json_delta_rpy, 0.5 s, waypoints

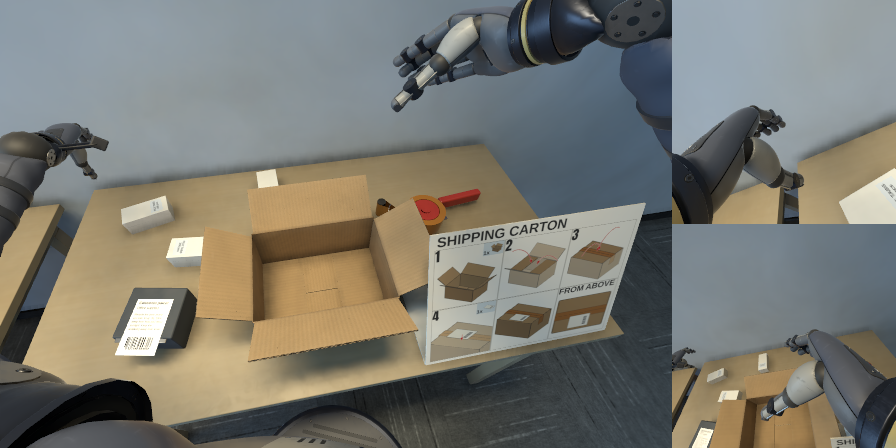R 511 10 496, -8 74 -66, 100 3 -9, 96, tips 15 -12 123, 21 106 124, 4 106 125, -13 107 122, -28 104 102. L 570 715 202, 27 27 -93, -80 -47 -37, 82, tips 15 1 124, 21 -95 125, 4 -96 125, -12 -96 121, -27 -95 107. Base. Head 12 53. Camera 123 15 693, 59 12 -80, 20 -98 0

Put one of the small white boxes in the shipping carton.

{"right": {"position": {"x": 0.1, "y": 0.0, "z": 0.0}}, "left": {"position": {"x": -14.7, "y": -75.2, "z": -135.0}, "rotation": {"roll": -25.5, "pitch": 9.4, "yaw": 2.3}, "grip": 0.86, "index": {"index_x": 0.0, "index_y": 0.1, "index_z": 0.0}, "ring": {"ring_x": -0.1, "ring_y": -0.6, "ring_z": 0.0}}}
